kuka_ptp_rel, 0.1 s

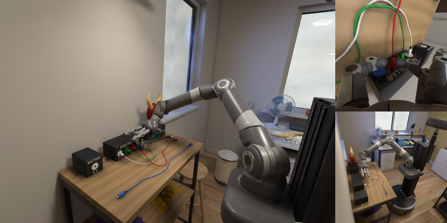R joints 56 53 53 87 -16 66 -120, 676 -48 903, 16 65 -74, 3 75 66, 19, tips 0 -22 158, 30 117 163, 0 20 160, -30 122 159. Torso joints 658. Base. Camera 128 614 1342, 47 -85 -25, -87 -50 5

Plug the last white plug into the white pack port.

PTP_REL {A1 0.52, A2 -3.22, A3 -1.11, A4 2.48, A5 1.09, A6 -2.35, A7 4.47}
GRIP(29.7)
SET_thumb({thumb_x 0.0, thumb_y -1.4, thumb_z 0.0})
SET_index({index_x 0.0, index_y 1.1, index_z -0.9})
SET_middle({middle_x 0.0, middle_y 1.0, middle_z 0.0})
